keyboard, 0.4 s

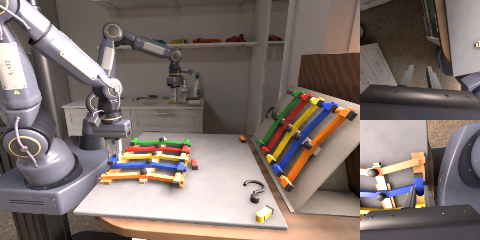R -221 303 644, 0 100 0, -99 0 12, 17. L -27 206 1150, 0 100 0, -45 0 -89, 30. Base. Camera 1190, -1 27 96, 100 2 0

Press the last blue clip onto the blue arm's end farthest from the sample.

R> f6 w1 x17
